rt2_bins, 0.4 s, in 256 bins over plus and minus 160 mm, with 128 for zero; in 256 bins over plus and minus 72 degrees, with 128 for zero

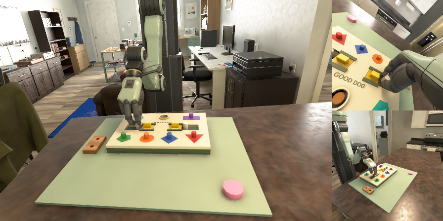R 546 -12 78, 0 0 -100, 100 -10 0, 10, tips 19 40 148, 30 68 150, 8 70 150, -13 52 67. Base. Camera 1224 211 426, -90 -14 -41, -12 99 -7

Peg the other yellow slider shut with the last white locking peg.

0 128 129 121 128 128 128 255 128 128 128 128 128 128 128 128 128 128 128 128 128 128 128
